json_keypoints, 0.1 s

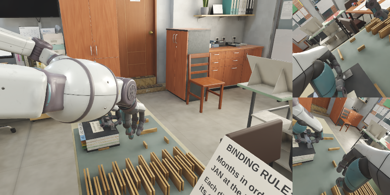R 711 145 937, -3 6 -100, 48 87 4, 14, tips 21 41 153, 33 75 154, 9 75 154. L 599 345 864, 4 3 -100, -95 -32 -5, 7, tips 23 -36 133, 27 -74 135, 9 -54 84. Base. Camera 751 -590 1351, 2 94 -34, 100 -2 -2
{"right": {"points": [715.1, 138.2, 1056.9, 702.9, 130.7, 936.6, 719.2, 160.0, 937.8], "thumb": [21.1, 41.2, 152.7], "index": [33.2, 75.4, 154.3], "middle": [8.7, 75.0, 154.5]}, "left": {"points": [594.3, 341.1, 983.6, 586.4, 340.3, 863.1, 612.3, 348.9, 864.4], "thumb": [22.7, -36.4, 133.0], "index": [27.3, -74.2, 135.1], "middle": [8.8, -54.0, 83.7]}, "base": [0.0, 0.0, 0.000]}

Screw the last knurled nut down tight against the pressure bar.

{"right": {"points": [715.7, 138.1, 1056.2, 703.4, 130.5, 935.9, 719.7, 159.9, 937.1], "index": [33.2, 75.6, 154.4], "middle": [8.7, 75.3, 154.4]}, "left": {"points": [595.1, 343.8, 983.6, 590.8, 344.1, 863.3, 610.7, 343.0, 864.2], "thumb": [26.6, -52.7, 126.4], "index": [30.0, -58.7, 127.4], "middle": [8.8, -53.9, 80.4]}, "base": [-0.1, 0.0, 0.000]}
